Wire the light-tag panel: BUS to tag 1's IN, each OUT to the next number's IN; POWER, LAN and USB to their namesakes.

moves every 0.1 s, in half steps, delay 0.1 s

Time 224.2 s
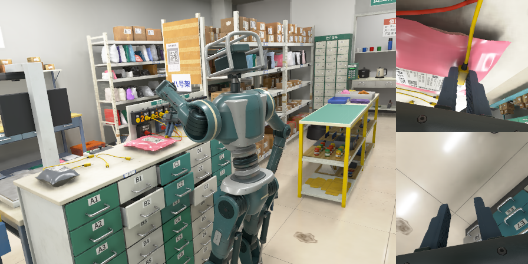C514 R594735665500600500405500468034e618610676 L449603658472584455585500447013e458534612

L494452502502516499500
L487448506501534497500
L476450512503550497500
L468458517503562497500e487460466
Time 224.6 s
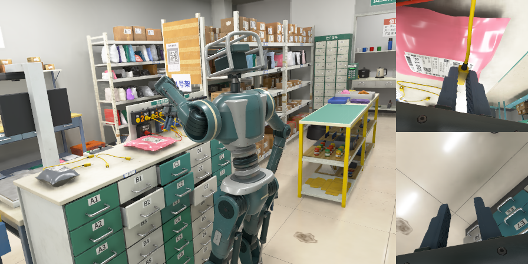C514 R594735665500600500405500468034e618610676 L447593659465585461573500432013e457529609

L460468519503566495500e481466462
L456476520502566493500e473476460
L454484521502568493500e463484457
L455488523503568495500e461490456
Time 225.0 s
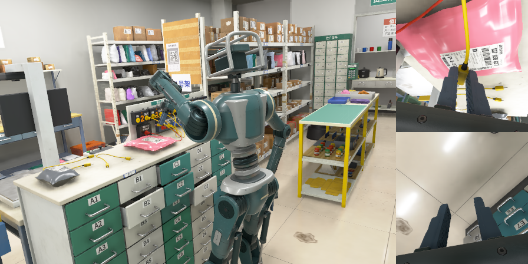C514 R594735665500600500405500468034e618610676 L438586663454587484531500405013e453522601

L457490522502568493500e459498457
L459490524500566494500e457506459
L456492527498566494500e459512463
L455496529498566494500e461520469
